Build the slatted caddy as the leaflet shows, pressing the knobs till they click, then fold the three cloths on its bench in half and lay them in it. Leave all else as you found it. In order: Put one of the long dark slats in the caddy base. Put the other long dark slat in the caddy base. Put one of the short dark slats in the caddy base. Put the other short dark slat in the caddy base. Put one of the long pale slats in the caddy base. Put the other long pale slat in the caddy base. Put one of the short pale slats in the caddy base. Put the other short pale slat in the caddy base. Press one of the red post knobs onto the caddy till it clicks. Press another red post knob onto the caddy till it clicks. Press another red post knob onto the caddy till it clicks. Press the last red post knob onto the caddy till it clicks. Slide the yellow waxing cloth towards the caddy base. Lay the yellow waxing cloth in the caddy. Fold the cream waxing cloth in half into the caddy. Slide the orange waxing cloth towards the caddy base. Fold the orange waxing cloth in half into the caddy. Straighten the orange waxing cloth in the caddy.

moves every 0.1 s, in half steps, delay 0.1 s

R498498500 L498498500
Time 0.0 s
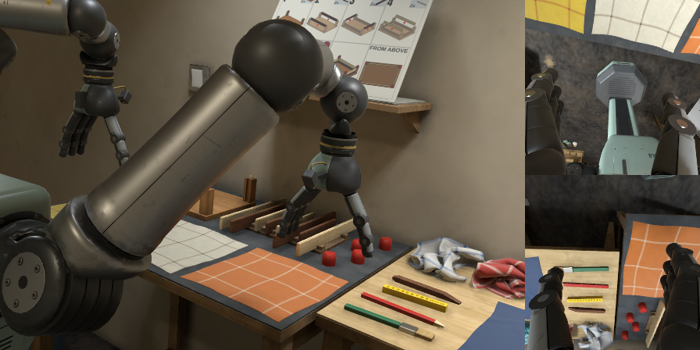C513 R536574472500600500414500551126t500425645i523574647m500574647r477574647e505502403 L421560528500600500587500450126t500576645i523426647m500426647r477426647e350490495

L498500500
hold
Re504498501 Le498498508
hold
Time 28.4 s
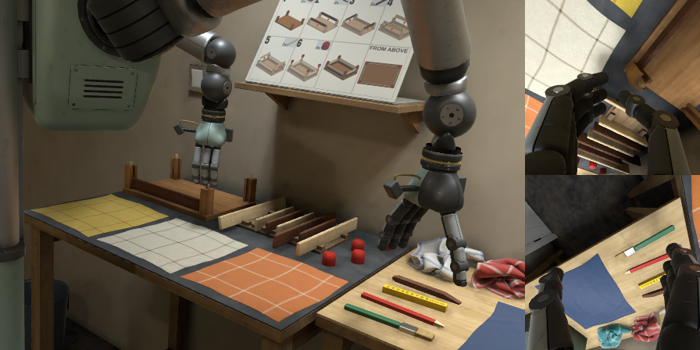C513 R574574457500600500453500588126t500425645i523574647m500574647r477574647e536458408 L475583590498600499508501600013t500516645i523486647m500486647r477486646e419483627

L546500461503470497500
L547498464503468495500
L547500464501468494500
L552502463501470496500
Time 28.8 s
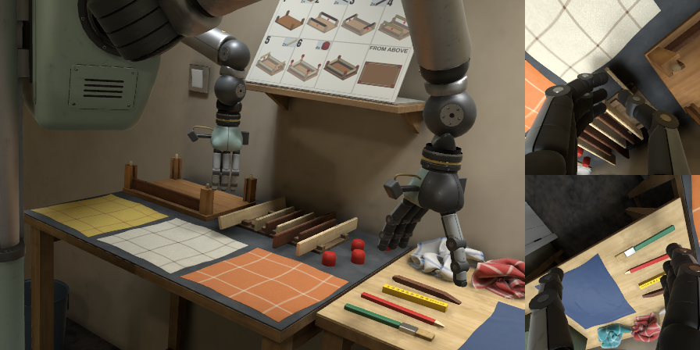C513 R574575456500600500453500588126t500425645i523574647m500574647r477574647e536457408 L486583581501600501483499599013t500516645i523486647m500486647r477486646e433484623

L558504462503470497500
L562504461503468495500e572500463
L566506462503468495500e573496457
L566508464503468495500e570490454
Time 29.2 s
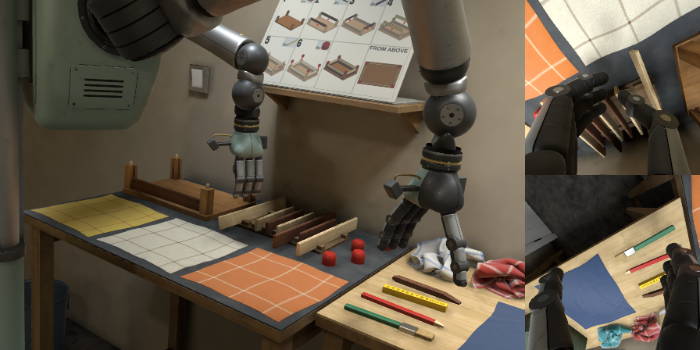C513 R574574456500600500453500588126t500425645i523574647m500574647r477574647e536457408 L501585572504600503458499591013t500516645i523486647m500486647r477486646e451484614

L563512465501470494500e564494453
L562512469501470494500e555508457
L557514474501468496500
L547518482503468497500
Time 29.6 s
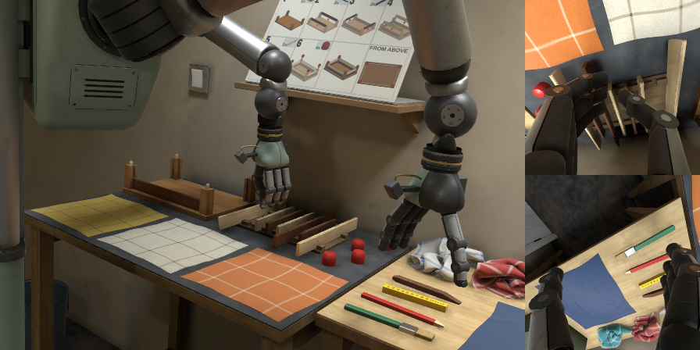C513 R574574456500600500453500588126t500425645i523574647m500574647r477574647e536457408 L514587565506600506440499580013t500516645i523486647m500486647r477486646e461484607

L537518490503470495500
L530522495501472494500
L520526502501478496500
L508532508501488496500
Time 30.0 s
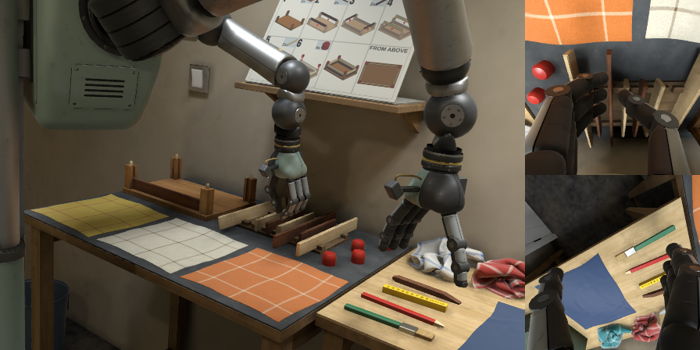C513 R574575456500600500453500588126t500425645i523574647m500574647r477574647e536457408 L524592562507599509423500563013t500516645i523486647m500486647r477486646e469489600

L504532509500494498500
L502530509
L501516506
hold
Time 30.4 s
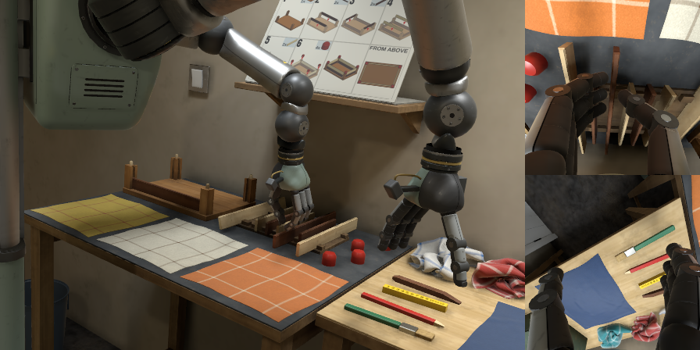C513 R574575456500600500453500588126t500425645i523574647m500574647r477574647e536457408 L526599564507599510419500558013t500516645i523486647m500486647r477486646e470494598

L498498502
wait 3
L496498501
hold
hold
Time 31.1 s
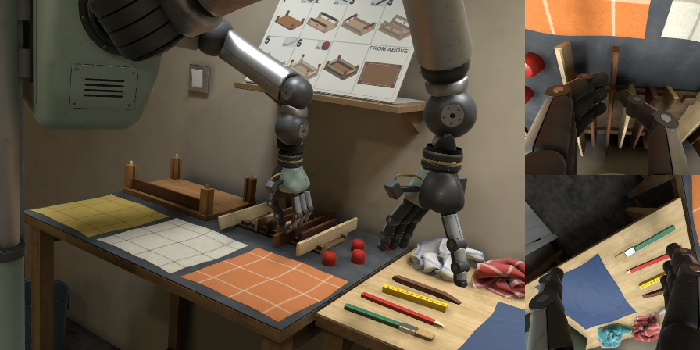C513 R574575456500600500453500588126t500425645i523574647m500574647r477574647e536457408 L526600564507599510419500558013t500516645i523486647m500486647r477486646e470494598

hold
L500502502
L501506504500502500500
L502508502
L500508502
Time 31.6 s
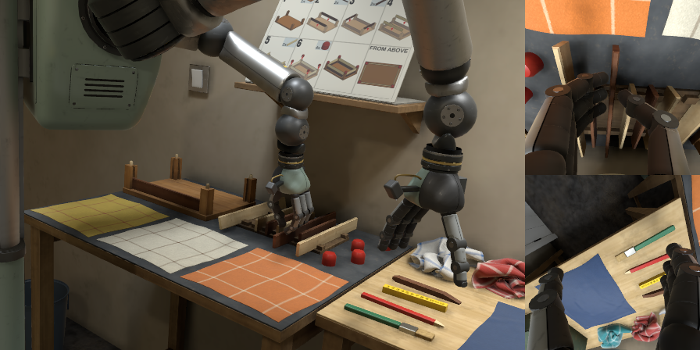C513 R574575456500600500453500588126t500425645i523574647m500574647r477574647e536457408 L526601564507599510419500559013t500516645i523486647m500486647r477486646e470495598

L500508502
L498510502
L498510500
L498510500
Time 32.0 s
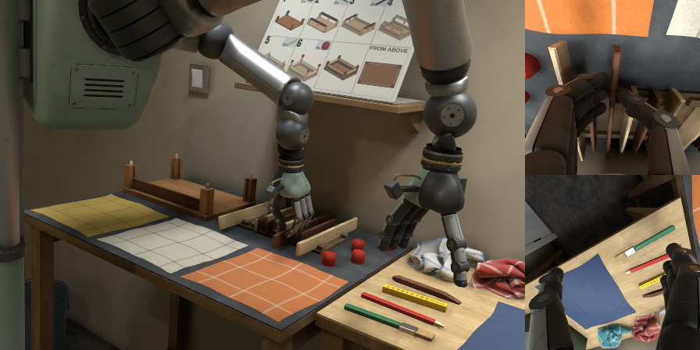C513 R574575456500600500453500588126t500425645i523574647m500574647r477574647e536457408 L526603565507599510419500559013t500516645i523486647m500486647r477486646e470496598

L498510500
L496506501
hold
hold
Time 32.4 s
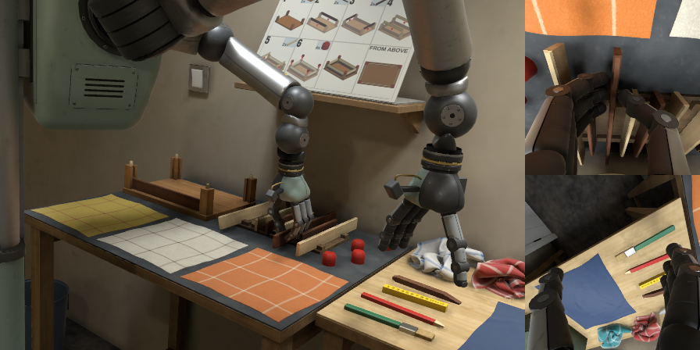C513 R574575456500600500453500588126t500425645i523574647m500574647r477574647e536457408 L526605565507599510419500559013t500516645i523486647m500486647r477486646e470498597

L498498500i500501500m500501500
Lt500496500i500504500m500504500r500503500
Lt500495500i500505500m500505500r500504500
Li500505500m500505500r500505500
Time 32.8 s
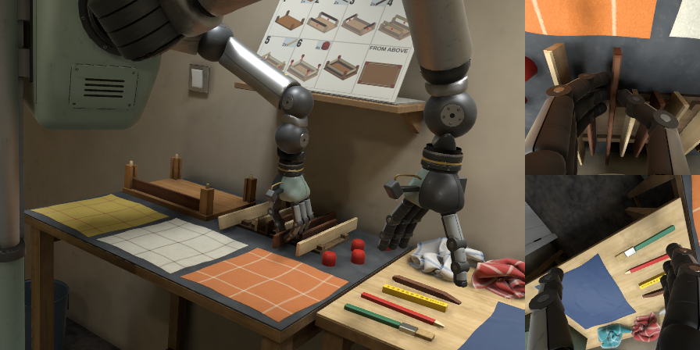C513 R574575456500600500453500588126t500425645i523574647m500574647r477574647e536457408 L526605564507599510419500559010t500515645i523488647m500487647r477487646e470498597

Lt500495500i500506500m500506500r500505500
Lt500501500i500501500m500501500r500505500
Lt500498499i500502499m500502499r500501500
Lt500490495i500505497m500505497r500503498
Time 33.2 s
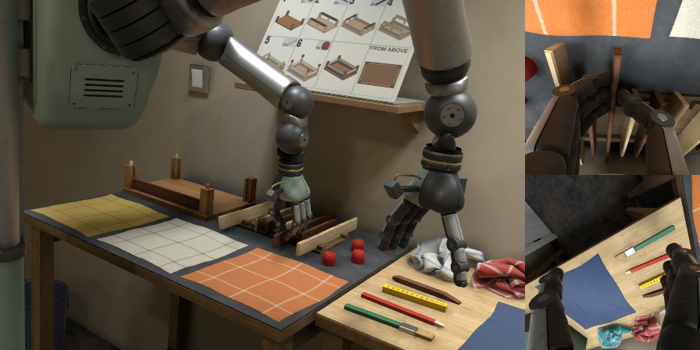C513 R574575456500600500453500588126t500425645i523574647m500574647r477574647e536457408 L526605564507599510419500559006t500514646i523490647m500490647r477491647e470498597

Lt500481491i500509496m500509496r500506496
Lt500478488i500511495m500511495r500510495
Lt500479490
Lt500480490
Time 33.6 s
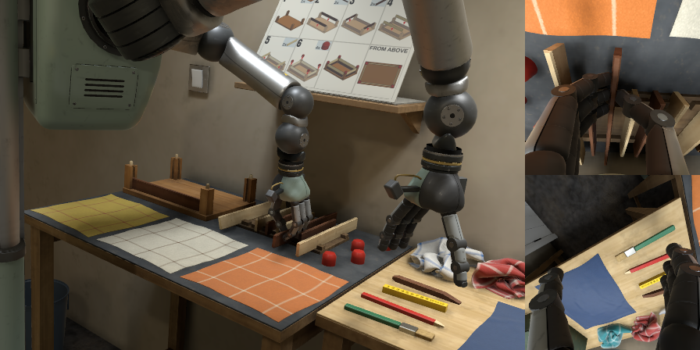C513 R574575456500600500453500588126t500425645i523574647m500574647r477574647e536457408 L526605564507599510419500559002t500511644i523491646m500491647r477491646e470498597

hold
hold
L498480502e500484502
L498460502e502472502
L498448502
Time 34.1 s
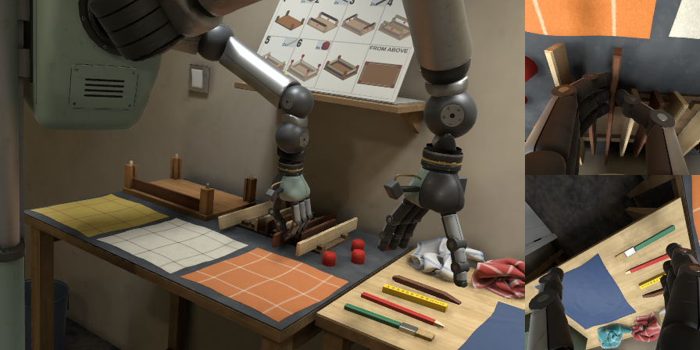C513 R574575456500600500453500588126t500425645i523574647m500574647r477574647e536457408 L527602565507599509419500559002t500511644i523491646m500491647r477491646e470494598

L496444501
L489450504500502500500
L480464508500506500500
L468470515500508500500
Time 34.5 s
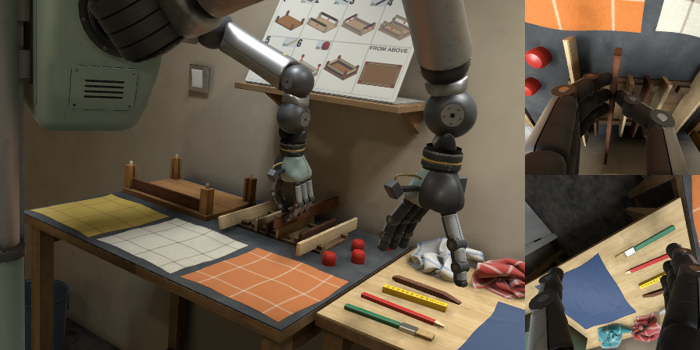C513 R574575456500600500453500588126t500425645i523574647m500574647r477574647e535458408 L525592565507599509420500560002t500511644i523491646m500491647r477491646e468489601

L456472521500506500500
L445476526500506500500
L436476530500506500500e447478545
L427480535498506500500
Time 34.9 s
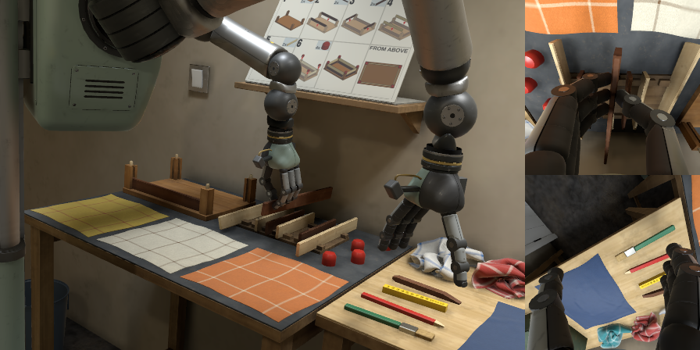C513 R574575456500600500453500588126t500425645i523574647m500574647r477574647e536458408 L517587569508599509423500564002t500511644i523491646m500491647r477491646e461486607

L424482538498506500500
L423484540500508500500
L427486541500508500500
L429488541500506500500
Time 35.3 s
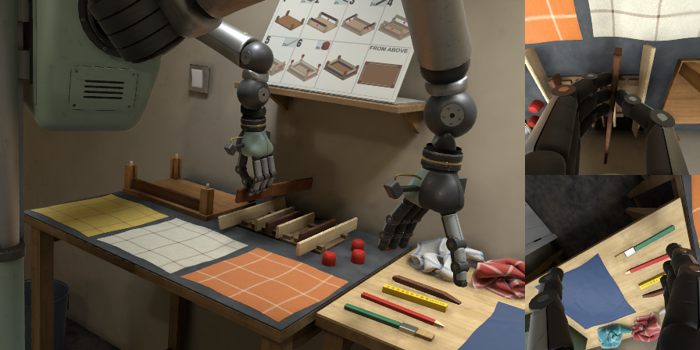C513 R573574456500600500453500588126t500425645i523574647m500574647r477574647e535458408 L500582578509599508427501569002t500511644i523491646m500491647r477491646e441483620

L433490540500506500500e425492530
L440492540500510500500
L446494539500514500500
L446496541500518502500
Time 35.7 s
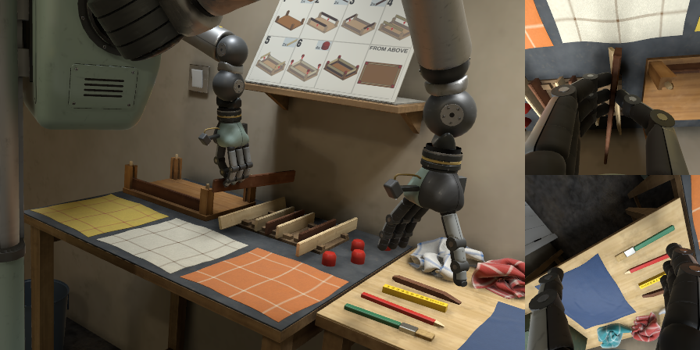C513 R573574456500600500453500588126t500425645i523574647m500574647r477574647e536457408 L486581587510599507432502573002t500511644i523491646m500491647r477491646e424482626

L447494545500520502500
L448492548498518500500
L448494548498518500500
L450496550500520500500
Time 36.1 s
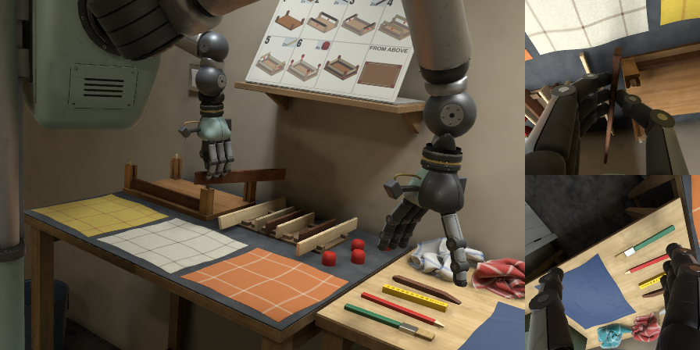C513 R574575456500600500453500588126t500425645i523574647m500574647r477574647e536457408 L474579598510599504443502582002t500511644i523492646m500491647r477490646e404484628

L451496552500520498500
L453494553500520498500
L455494551500520500500
L457496552498520500500t500481491m500512495r500511495
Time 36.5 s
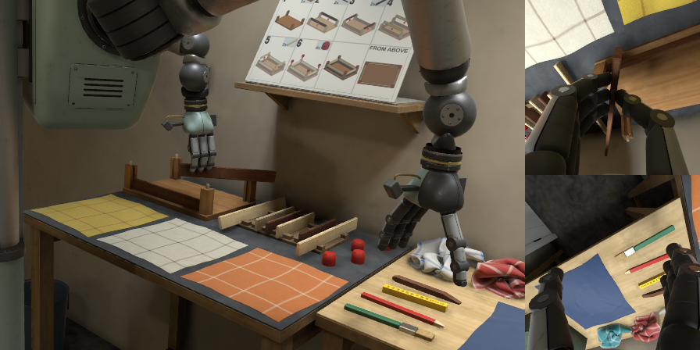C513 R573574457500600500453500588126t500425645i523574647m500574647r477574647e536457408 L464579610511599502457503590002t500511644i523492646m500491647r477490646e387486627

L459496552498518500500
L462496551500518500500
L467498548500520500500
L469498546500522500500
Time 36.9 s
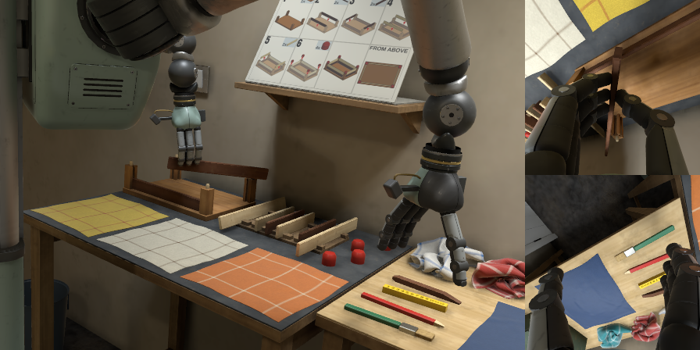C513 R573574457500600500453500588126t500425645i523574647m500574647r477574647e536457408 L455578621512599499470504595002t500511644i523492646m500491647r477491646e375489624

L471498545500522498500
L473498545498526498500
L475498546498528500500
L481498547500528500500
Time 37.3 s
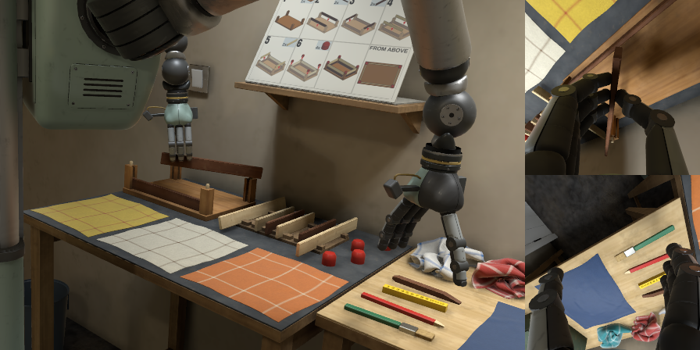C513 R573574457500600500453500588126t500425645i523574647m500574647r477574647e536457409 L450578631512599496486505599002t500511644i523492646m500491647r477491646e371490622

L483498549500528500500
L487498550500528500500
L489498549498528498500
L493496550498528498500
